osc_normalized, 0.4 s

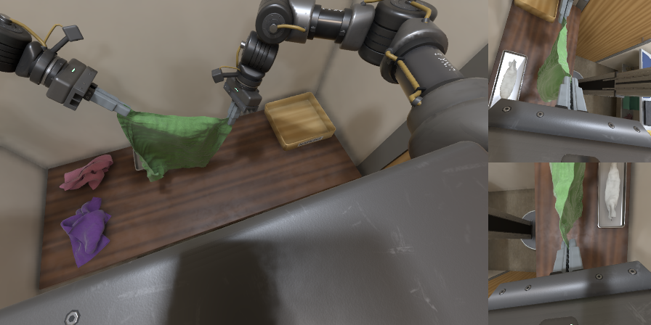R 513 -123 302, -11 43 -89, 98 20 -3, 2. L 518 125 439, -28 -61 -74, -95 6 32, 2. Base. Camera 110 -22 819, 43 -16 -89, -34 -94 0

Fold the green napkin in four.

[0.126, -0.077, 0.186, -0.255, -0.117, -0.157, 0.96, 0.128, 0.060, -0.185, -0.245, -0.220, 0.068, 0.95, 0.000, 0.000, 0.000]
